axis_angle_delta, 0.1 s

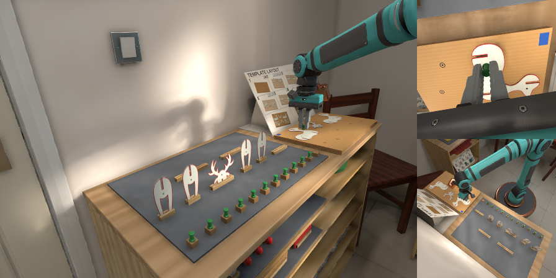R 666 -162 71, -1 0 -100, 94 35 -1, 11. Base. Camera 47 573 377, 83 -43 -35, -48 -88 -6

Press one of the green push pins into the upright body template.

position: 1.4 -0.8 -1.8; rotation: -0.71 -0.70 0.13 0.3; gripper: 0.0
base: 0.0 0.0 0.0
